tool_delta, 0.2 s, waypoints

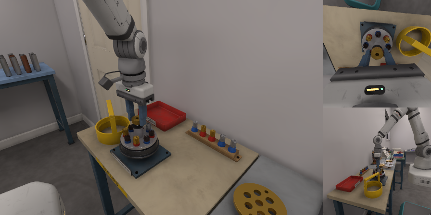R -80 298 481, 0 100 0, -79 0 62, 40. Base. Camera 1243, -1 47 88, 100 1 0

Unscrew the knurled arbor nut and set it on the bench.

R500500499500500579504 B501500500
